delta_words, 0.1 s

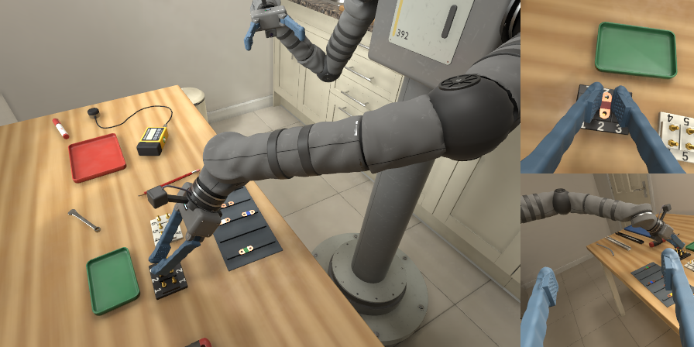R 31 275 850, 8 7 -99, -99 13 -7, 124. L -201 526 355, -58 77 -28, -43 0 90, 11. Camera 580, -1 65 76, 100 2 0

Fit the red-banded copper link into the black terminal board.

L down 7 tipaway 0 close 1
